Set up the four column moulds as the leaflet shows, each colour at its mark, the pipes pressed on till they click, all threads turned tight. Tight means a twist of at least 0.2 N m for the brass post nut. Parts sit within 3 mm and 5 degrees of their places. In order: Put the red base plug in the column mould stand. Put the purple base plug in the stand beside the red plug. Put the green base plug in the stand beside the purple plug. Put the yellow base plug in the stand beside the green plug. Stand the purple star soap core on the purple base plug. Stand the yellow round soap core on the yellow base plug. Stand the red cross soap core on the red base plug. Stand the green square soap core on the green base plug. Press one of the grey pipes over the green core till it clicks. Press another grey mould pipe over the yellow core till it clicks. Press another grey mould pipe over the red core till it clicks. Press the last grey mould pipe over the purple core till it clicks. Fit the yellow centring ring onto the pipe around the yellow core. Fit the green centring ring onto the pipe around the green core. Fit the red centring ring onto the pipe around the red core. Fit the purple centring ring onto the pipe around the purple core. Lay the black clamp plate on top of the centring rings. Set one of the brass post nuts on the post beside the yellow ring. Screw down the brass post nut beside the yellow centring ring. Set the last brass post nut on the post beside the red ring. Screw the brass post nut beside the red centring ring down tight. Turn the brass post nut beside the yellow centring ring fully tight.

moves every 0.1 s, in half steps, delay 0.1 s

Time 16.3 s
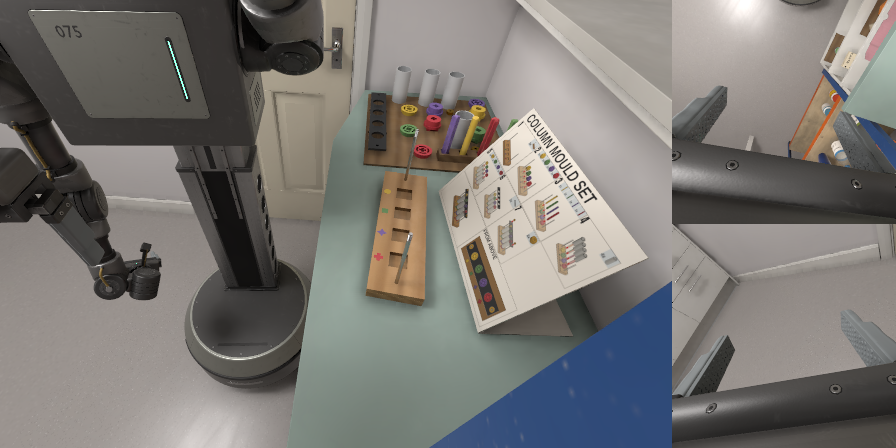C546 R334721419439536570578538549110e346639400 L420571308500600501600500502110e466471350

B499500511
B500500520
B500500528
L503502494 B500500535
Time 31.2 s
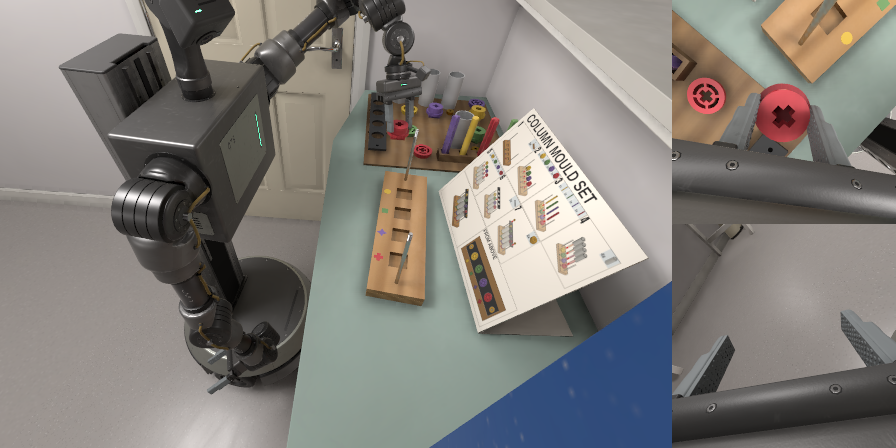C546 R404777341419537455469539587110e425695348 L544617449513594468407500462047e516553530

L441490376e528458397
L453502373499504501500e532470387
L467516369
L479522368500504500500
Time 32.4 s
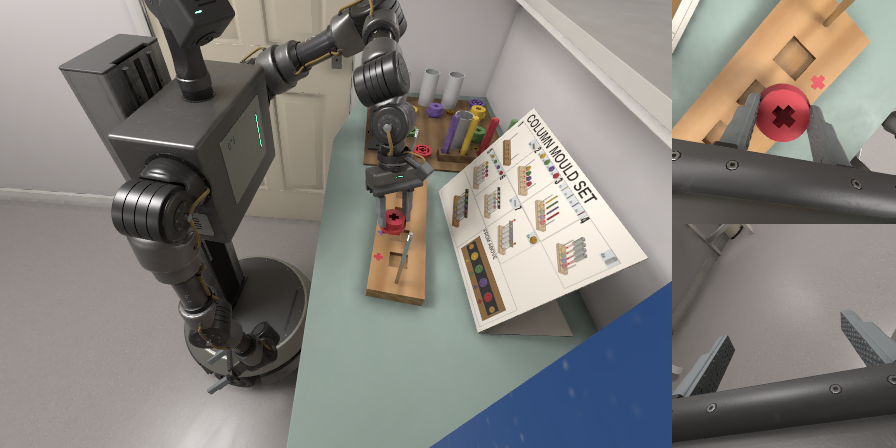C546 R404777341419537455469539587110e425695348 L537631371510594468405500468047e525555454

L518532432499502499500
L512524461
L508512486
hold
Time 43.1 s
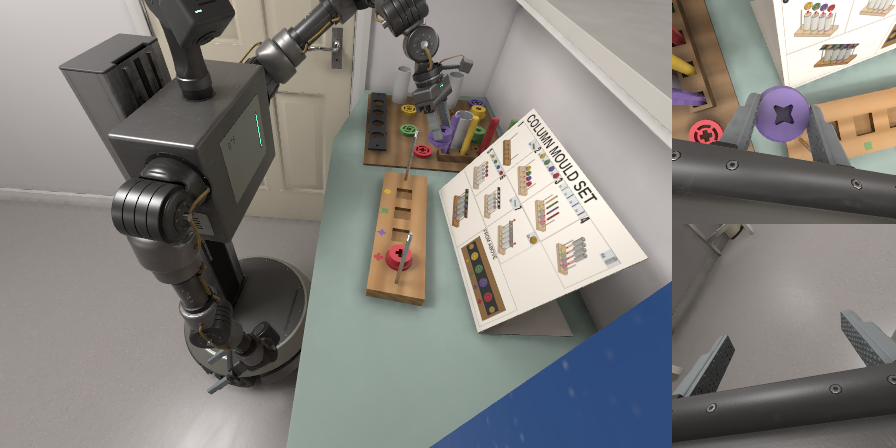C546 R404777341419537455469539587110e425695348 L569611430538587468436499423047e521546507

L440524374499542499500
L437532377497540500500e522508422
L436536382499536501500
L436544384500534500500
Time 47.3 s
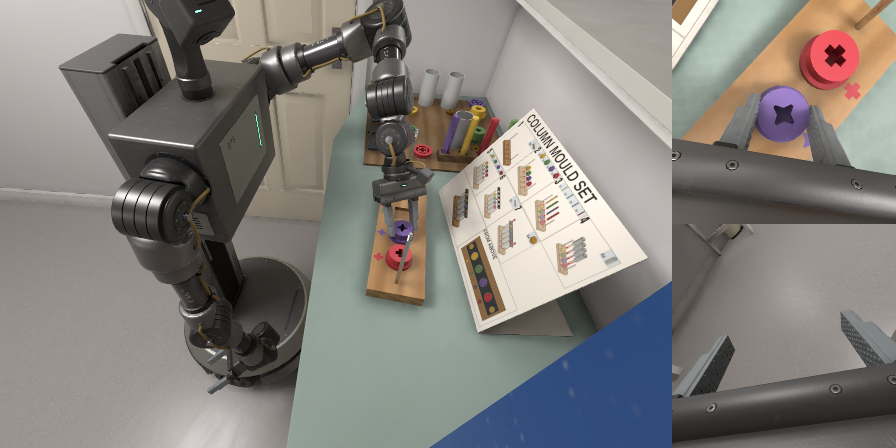C546 R404777341419537455469539587110e425695348 L543640379516586452405500468057e533561471

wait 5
L499500499
hold
hold
hold
L501488501
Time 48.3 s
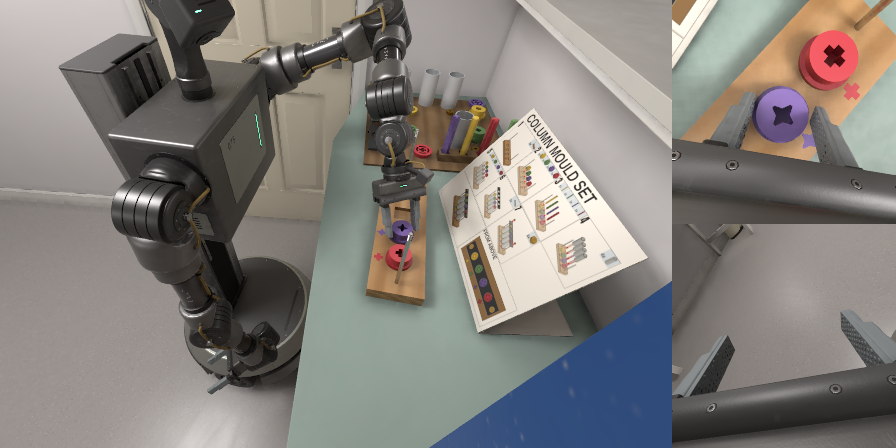C546 R404777341419537455469539587110e425695348 L543640379516586452405500468057e533561471

L501472501
L503446506499500501500
L509428514499498501500
L528416537499496499500
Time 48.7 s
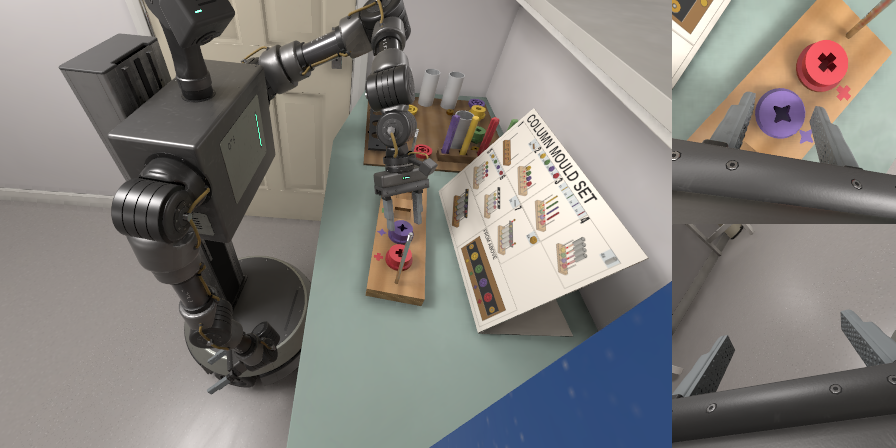C546 R404777341419537455469539587110e425695348 L544631380516586452405499468057e531556474

L546416562499494499500
L562432583497494500500
L572448596496492499503e487484592
L578466604496492499500
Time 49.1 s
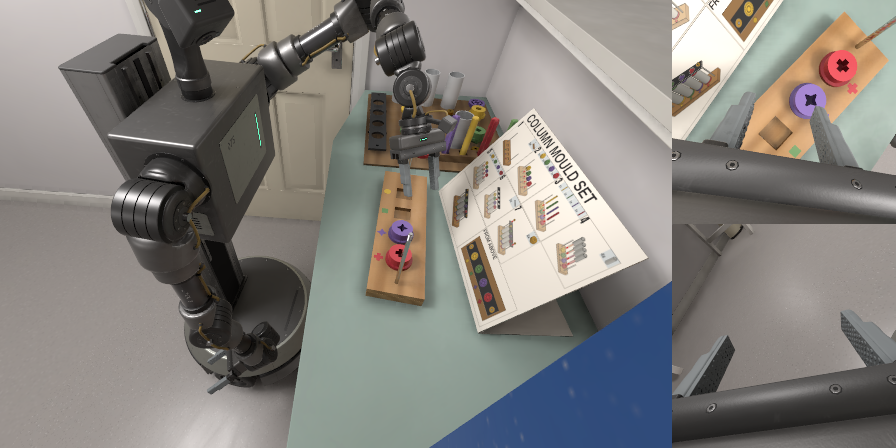C546 R404777341419537455469539587110e425695348 L555616396519585451407499463057e528550490

L578476604496492499500
L578482607497490497500
L577484608497490497500
L572482610496490499500
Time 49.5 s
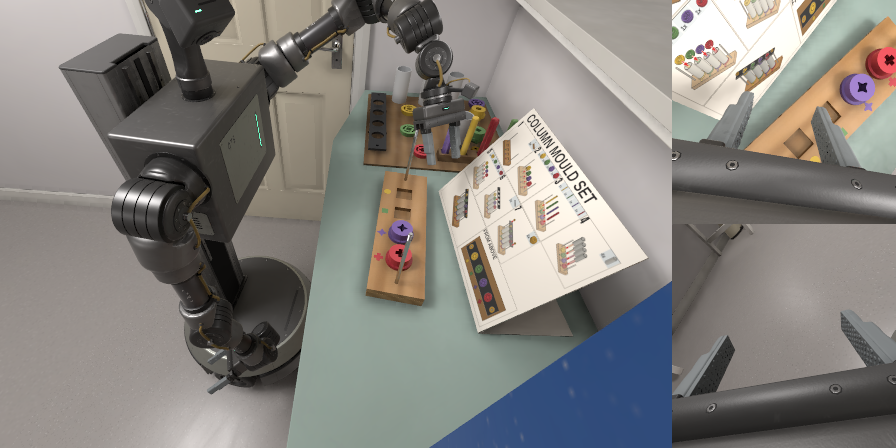C546 R404777341419537455469539587110e425695348 L571612417523583450409500458060e526552508

L571482614496490499503e478508570
L566480614497488497500
L560478617497488497500
L554478617496490496500
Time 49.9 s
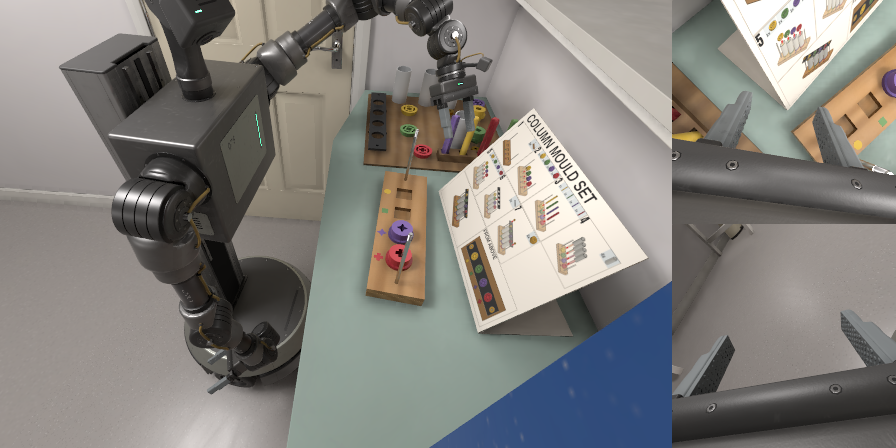C546 R404777341419537455469539587110e425695348 L586607444529581449413499450063e521554522

L556482621496490496500
L561492619497490497500
L568504611497490497500
L578518604497490497500
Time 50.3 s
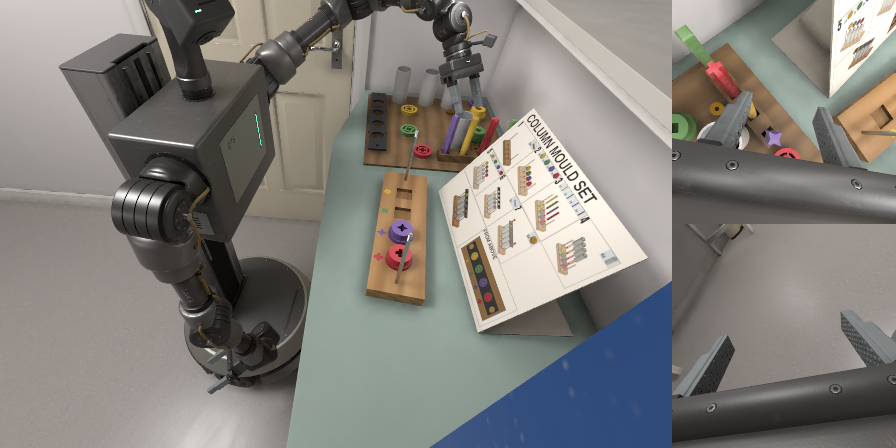C546 R404777341419537455469539587110e425695348 L597606465533579449416500445063e518558531

L585530599497490497500
L587540591497490497500
L586552584497492497500
L574568570499492499500
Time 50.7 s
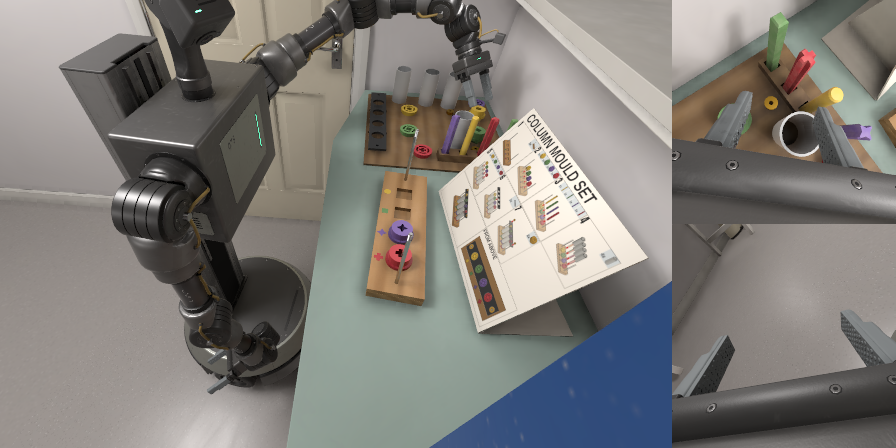C546 R404777341419537455469539587110e425695348 L615614484537577449420499440063e524565528

L561582555500494497500
L536590532500496497500
L514590511
L501570501
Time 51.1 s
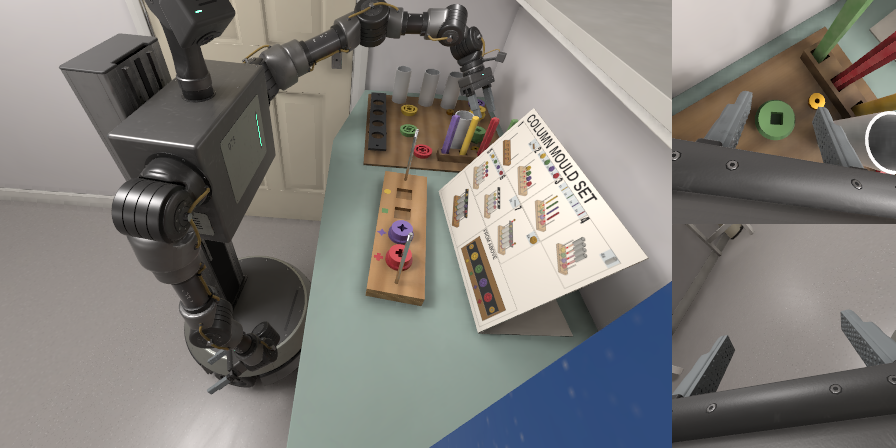C546 R404777341419537455469539587110e425695348 L623631492539577450422500438063e529576526

L499546499
L500520497
hold
L500500500
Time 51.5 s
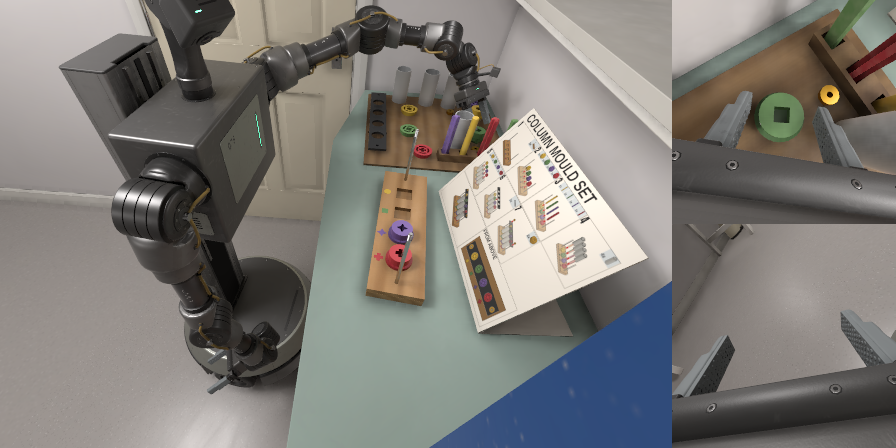C546 R404777341419537455469539587110e425695348 L623638492540577450422500438063e529579527

hold
hold
L500496500500496500500
L500492500500492500500
L499488499500486500500
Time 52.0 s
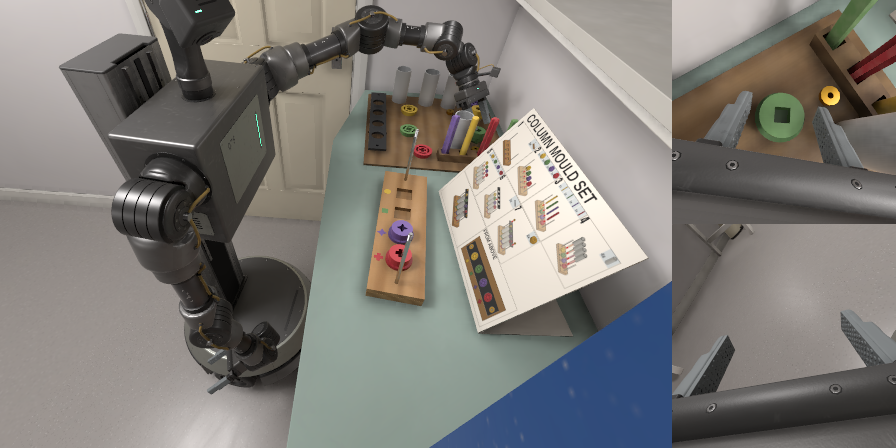C546 R404777341419537455469539587110e425695348 L623637492541577451423500436063e529579528

L499488499499482499500
L499496499499484499500
L500504500500490500500
L500506500
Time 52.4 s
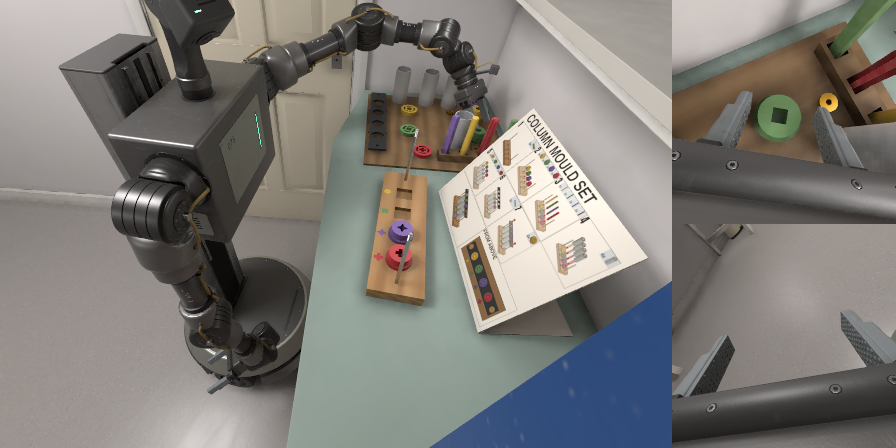C546 R404777341419537455469539587110e425695348 L623636492547576455430500428063e527579531

hold
hold
hold
L500514500
L500526500
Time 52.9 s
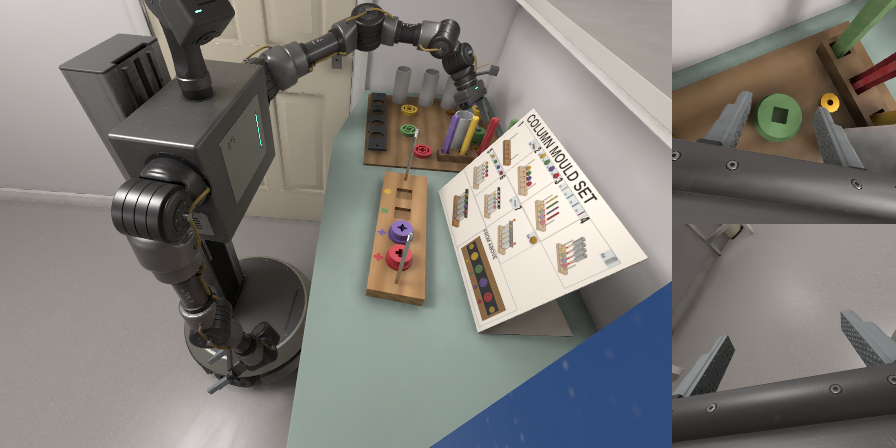C546 R404777341419537455469539587110e425695348 L623636492547576455431500428063e527579531

L500534500
L500528500
L500520500
L500508500
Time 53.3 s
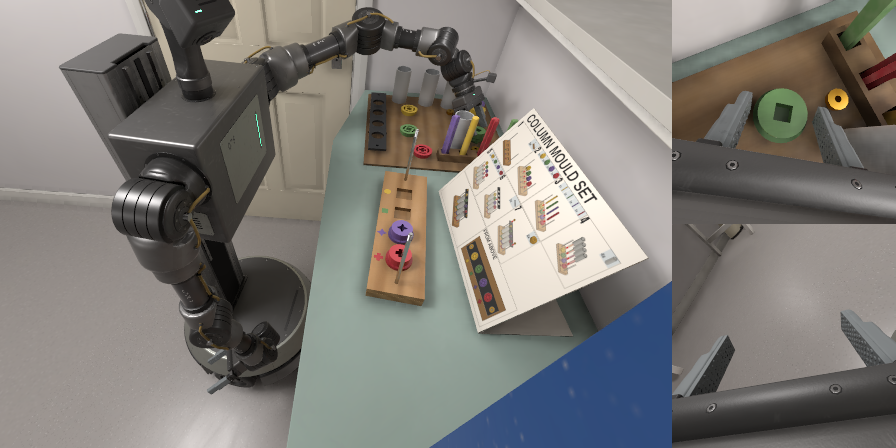C546 R404777341419537455469539587110e425695348 L623643492546577455431500428063e527583532

hold
hold
L500500500500500500481
hold
hold
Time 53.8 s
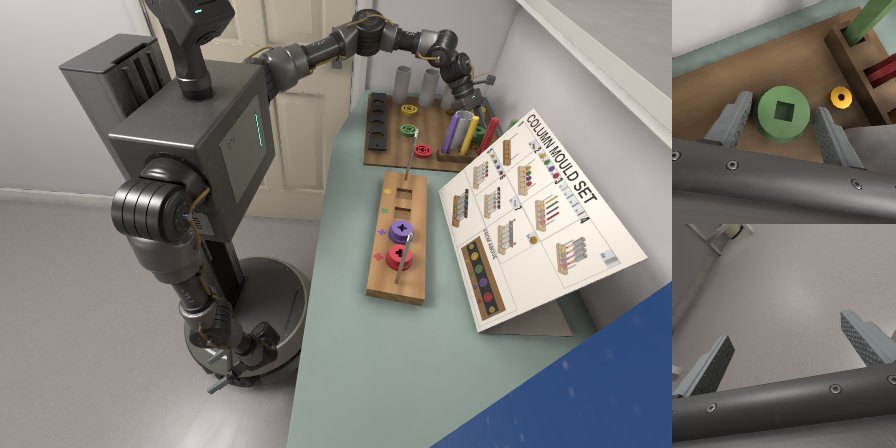C546 R404777341419537455469539587110e425695348 L623643492546576455431500428060e527583532

hold
hold
L499500499500500500494
hold
hold
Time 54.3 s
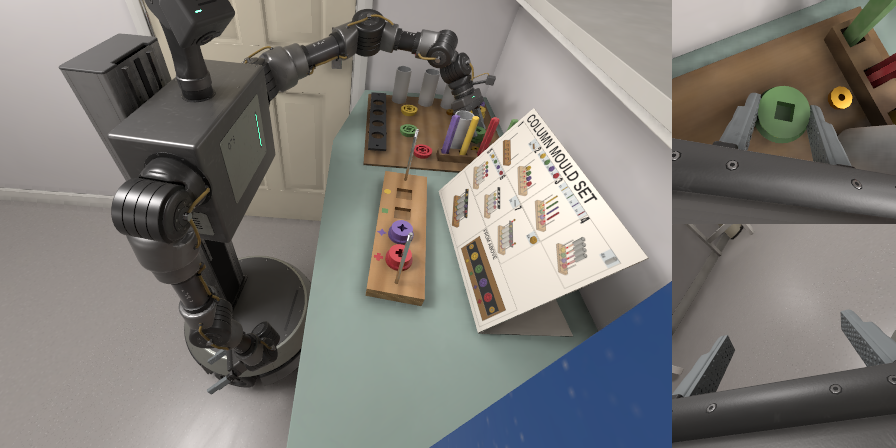C546 R404777341419537455469539587110e425695348 L623644492546576455431500428047e527583532

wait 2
L500484500
L500466500
L499432499500498500500e494454492
L493404493501496501500
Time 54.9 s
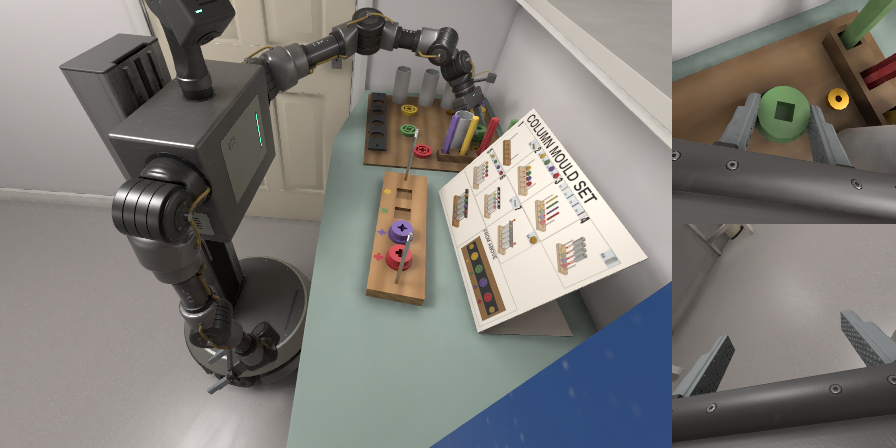C546 R404777341419537455469539587110e425695348 L623639492546576455431500428047e526579531

L484380482500492500500
L472376471500490500500
L456386456500488500500
L440398441500488500500
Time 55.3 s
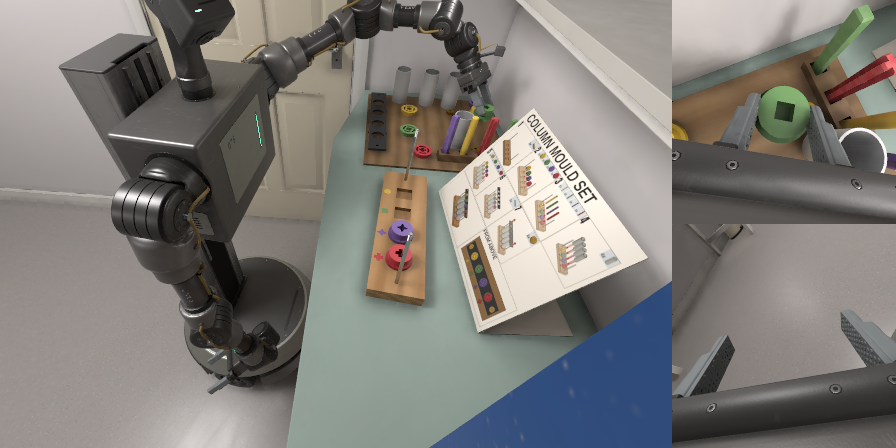C546 R404777341419537455469539587110e425695348 L619616488549576458435500424047e522565531

L423422424500486500500
L414442416501486501500
L410462409500484503500
L410474404499484501500e485462483
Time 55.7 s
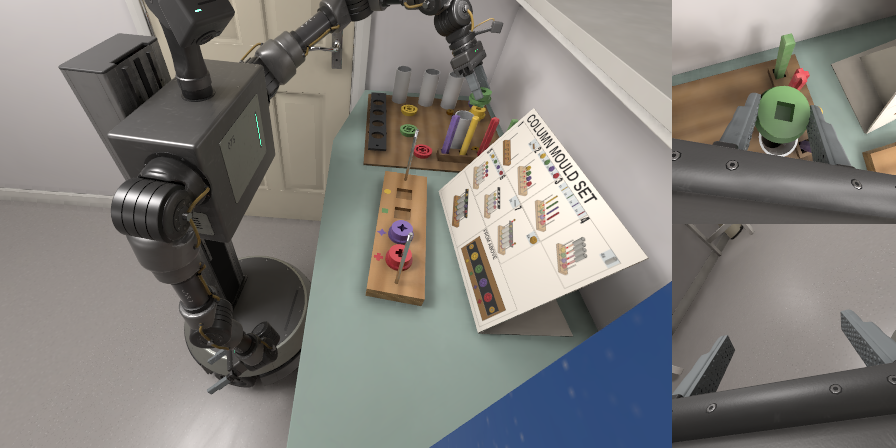C546 R404777341419537455469539587110e425695348 L603601472553577464443500418047e516556532

L412484401500484500500e492458471
L412490398500484500500e500456450
L419496391499484501500e509454432
L425506388499484501500e513454413
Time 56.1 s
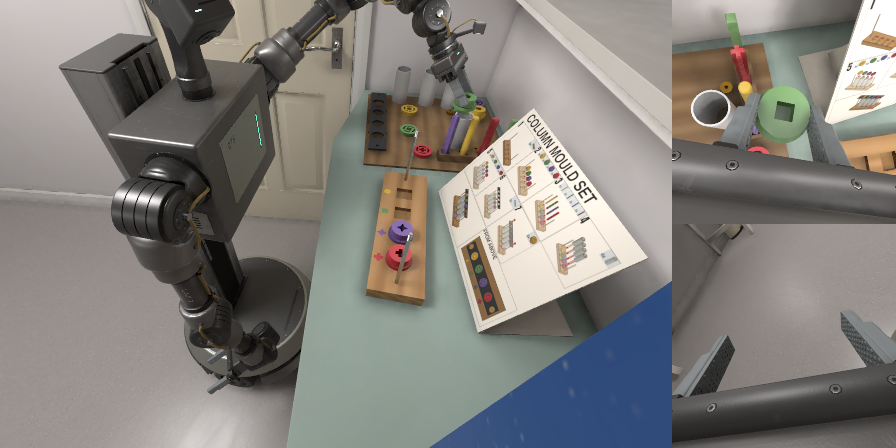C546 R404777341419537455469539587110e425695348 L585598452557576470454500411047e515547524

L430516385501484501500
L436524384501484501500
L434532386500484500500
L430538390499484501500
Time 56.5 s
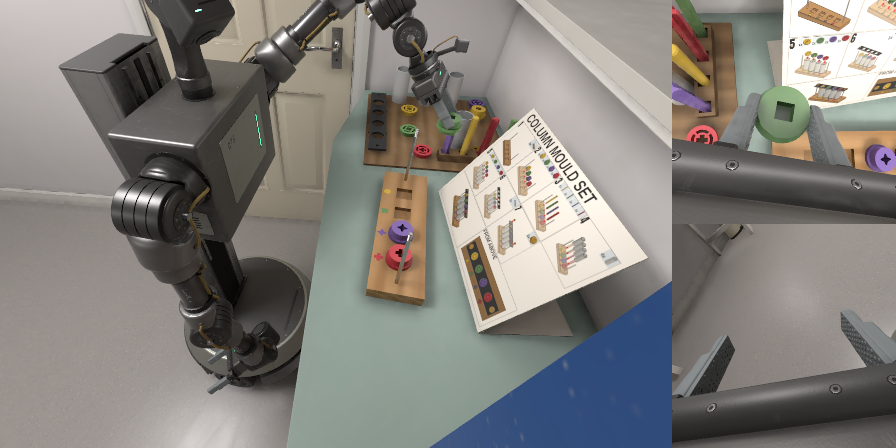C546 R404777341419537455469539587110e425694348 L571601429560577477464500407047e519539500

L425544399499486501500e483466363
L422552405500486500500e471466359
L425568416500488500500e478490363
L434584427500490500500
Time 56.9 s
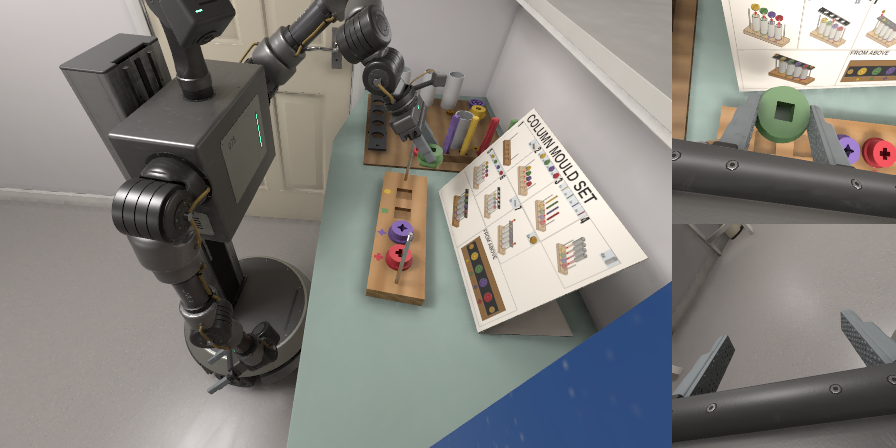C546 R404777341419537455469539587110e425695348 L554613406562577484475500403047e515535472

L456598450499492501500e498530391
L477600472499494501500e499530417
L490578490
L496548499500498500500
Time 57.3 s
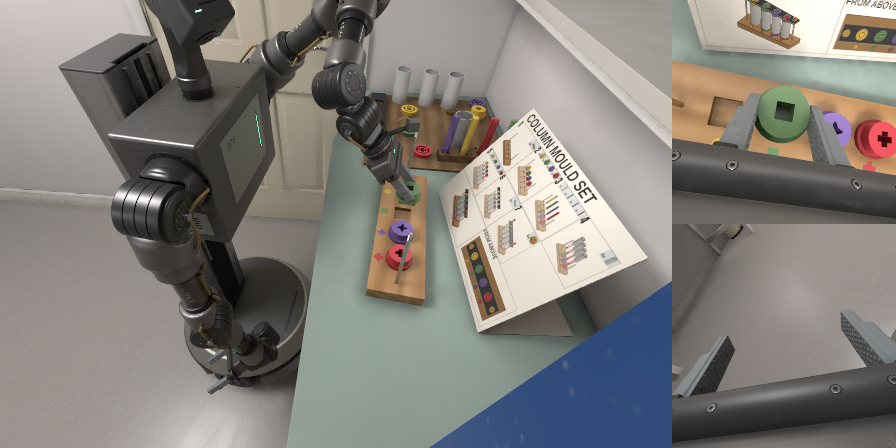C546 R404777341419537455469539587110e425695348 L548631399562577487479500402047e515541454

L499522501
hold
hold
hold
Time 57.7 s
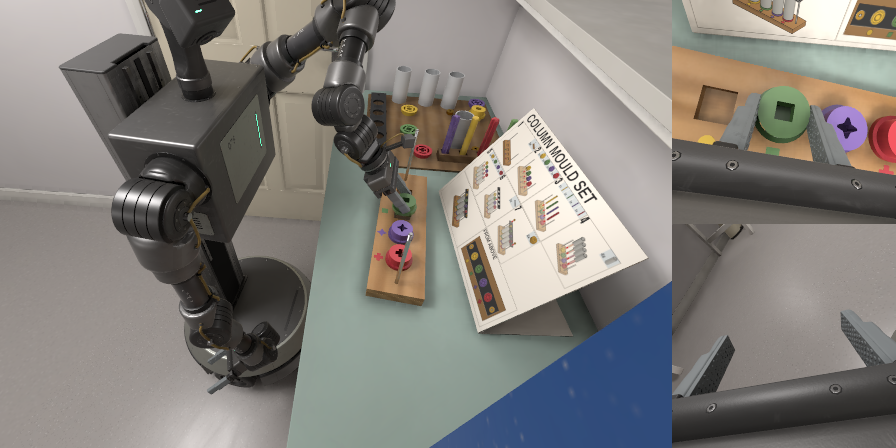C546 R404777341419537455469539587110e425695348 L547635399563577487480500402047e516543452

L499500501
L499504501
L500506500
L501508501499500499500
L501510501
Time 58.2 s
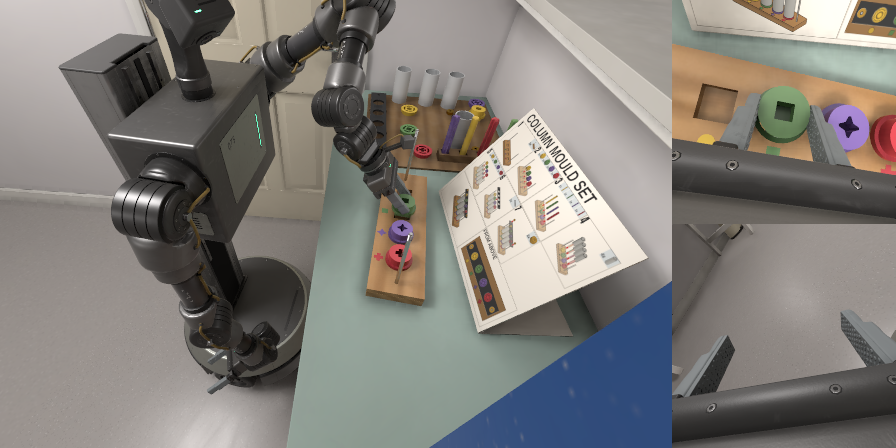C546 R404777341419537455469539587110e425695348 L547637399563577487480500402047e517544452

L499510501
L499510501
L500510500
L500510500
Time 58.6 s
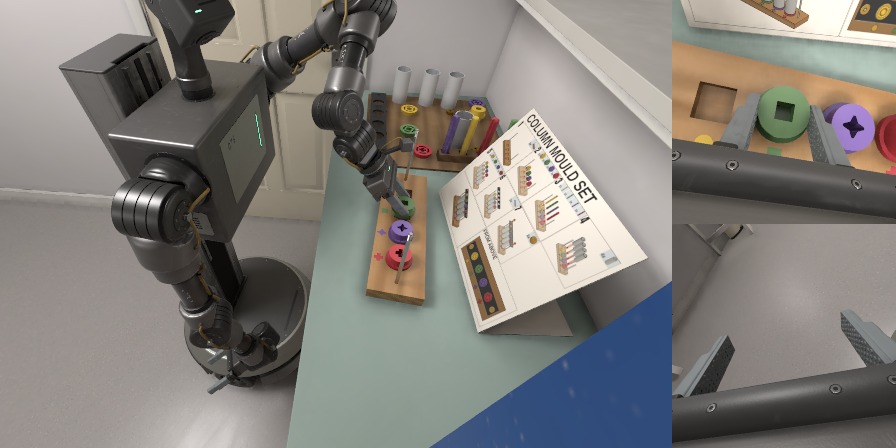C546 R404777341419537455469539587110e425695348 L547638399563576487480500402047e517545451

L500510500
L500508500
L500506500
L500504500
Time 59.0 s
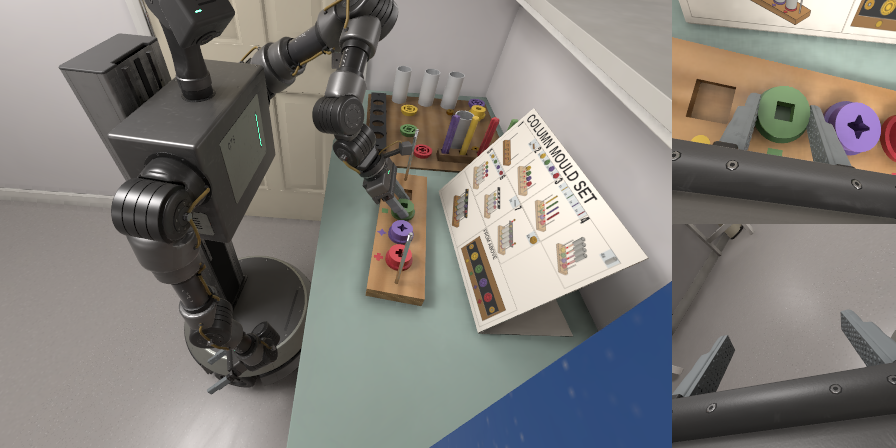C546 R404777341419537455469539587110e425695348 L547640399563576487480500402047e518546450

hold
hold
L499502501500500500510
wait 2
L500502500
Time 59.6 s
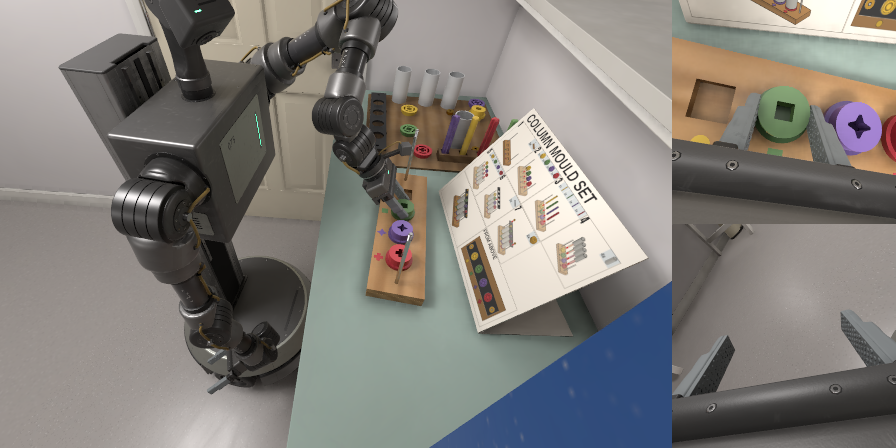C546 R404777341419537455469539587110e425695348 L547641399563576487480500402057e518546450

hold
hold
L500486500
L501468501501498501500
L507440507
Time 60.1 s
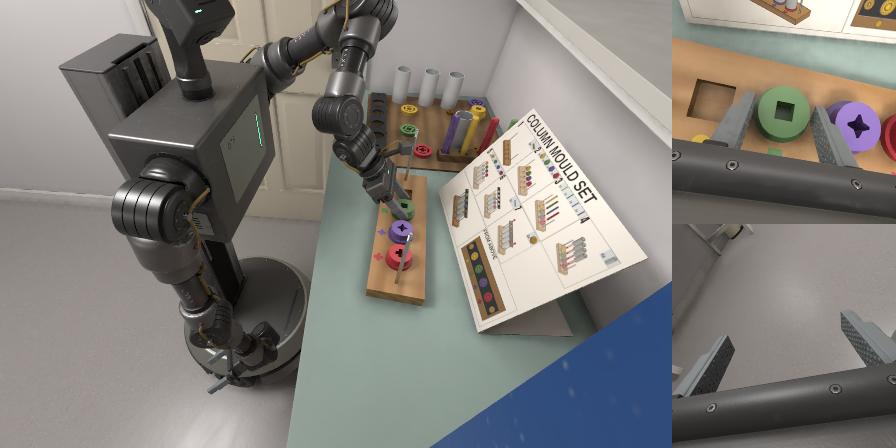C546 R404777341419537455469539587110e425695348 L548638399563576487480500402057e517545451

L516422515500496500500e479452546
L539410534499494501500e482450568
L562410553500492500500
L581418571500490500500
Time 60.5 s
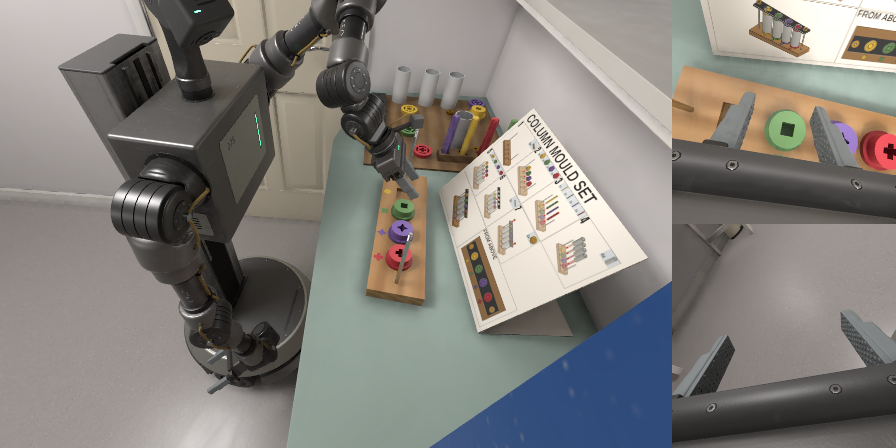C546 R404777341419537455469539587110e425695348 L557618407563577490485500401057e514535464

L589430581500490500500
L587440591500488500500
L582452600500488500503e501496583
L577464608500486500500e500500582
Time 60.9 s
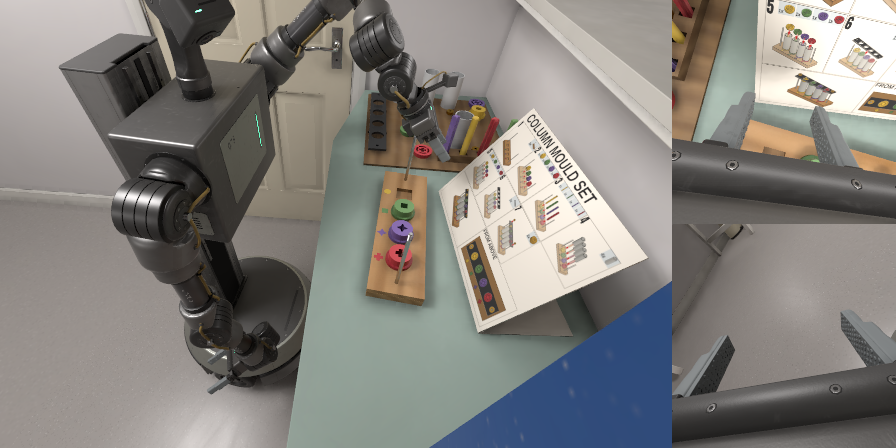C546 R404777341419537455469539587110e425695348 L572608423563577495492500400059e515534482

L570472615500486500503e500506582
L563484620501486499500e501510583
L557492626500484497500e500514582
L553498627500484500500e498520581
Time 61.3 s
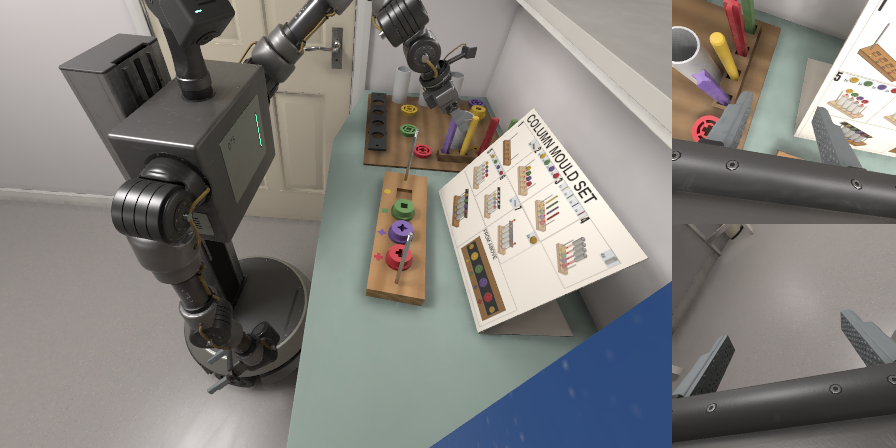C546 R404777341419537455469539587110e425695348 L587604451564577502503500400062e515535499

L552504629500484500500e498524578
L553512627501484499500e503534572
L556518624501484499503e510548570
L559526621500484500500
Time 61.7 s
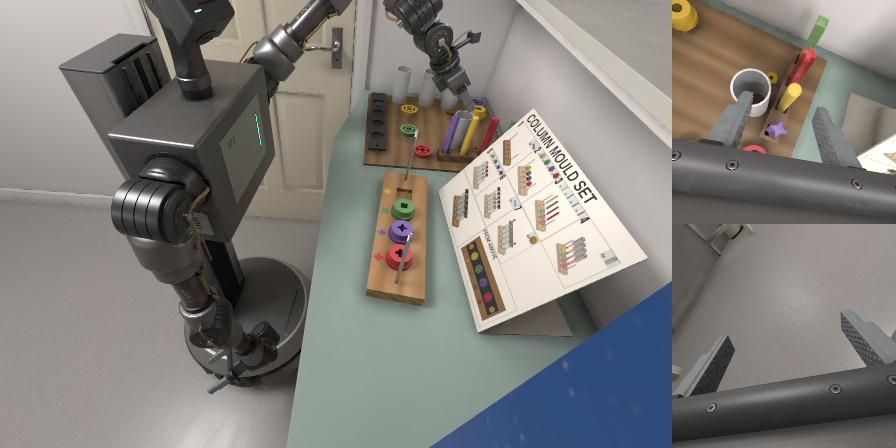C546 R404777341419537455469539587110e425695348 L597606474563577508513500401062e516543515

L563530620500486500500e516554553
L567536616501486499500e520558543
L570540610501486499500e525564535
L572548604500486500500e529568525
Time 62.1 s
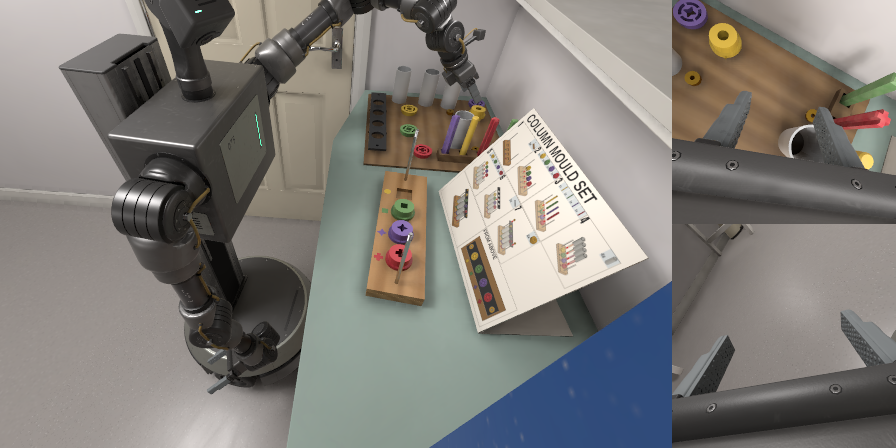C546 R404777341419537455469539587110e425695348 L611613498562577515523500403065e520555524

L575552601500488500500e533572515
L576558600501488499500
L575562595500490497500
L566562582500492497500
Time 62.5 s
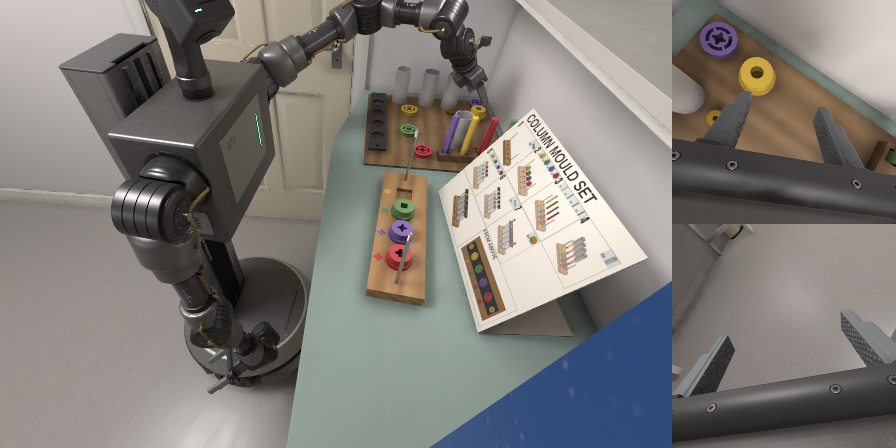C546 R404777341419537455469539587110e425694348 L626625519560577520531500405065e527568525

L556560566501494499500e530562476
L538550541501496499500e522554482
L519540521
L507518504500498497500
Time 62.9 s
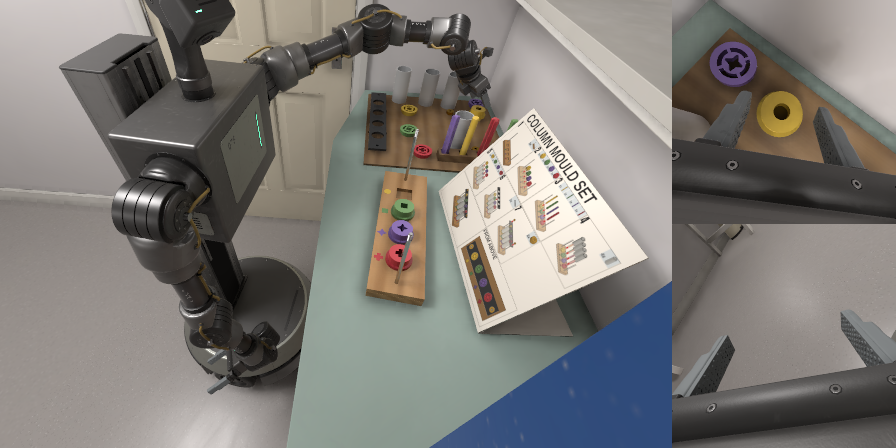C546 R404777341419537455469539587110e425695348 L634636529560577522534500406065e532578522

L501504499
hold
hold
hold
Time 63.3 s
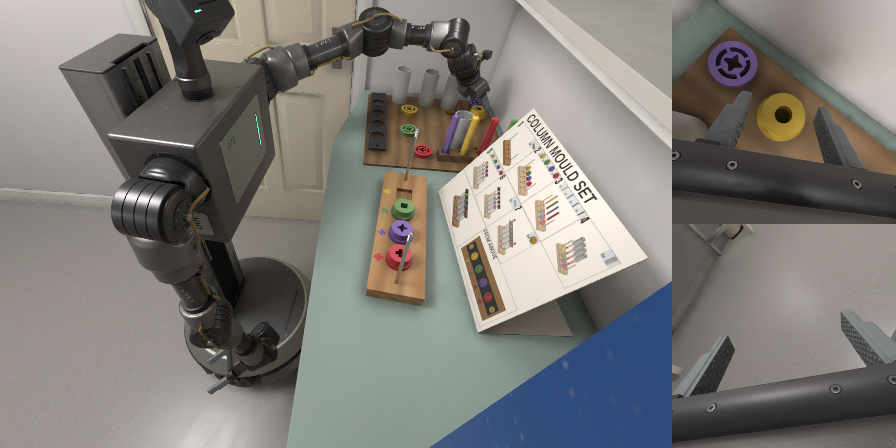C546 R404777341419537455469539587110e425695348 L634637529560577523535500406065e532579522

hold
L503508497499506501500
L504520496499510501500
L503530497500508500500
L501532499500504500500
